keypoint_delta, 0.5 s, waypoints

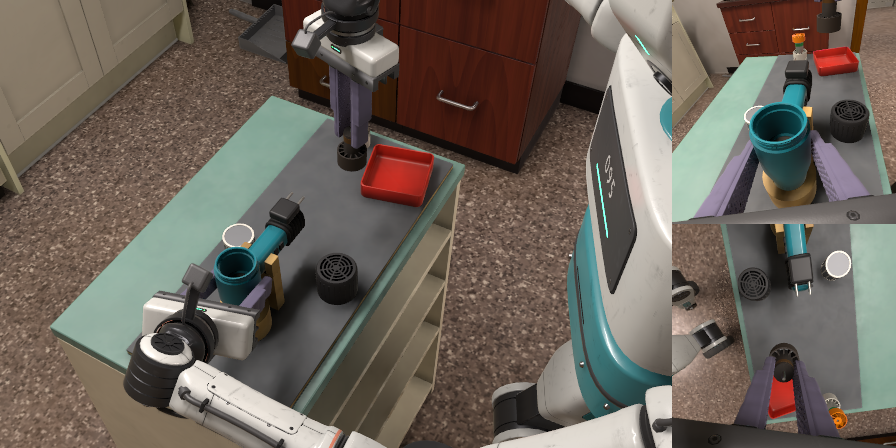R -1 730 813, -1 100 -1, -69 0 73, 23. L -155 836 631, 20 53 83, 97 1 -24, 59. Base. Camera 1721, -2 75 66, 100 3 0

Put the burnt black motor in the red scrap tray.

R567543582486501517517501484 L500500499492500502511501498 B500500500
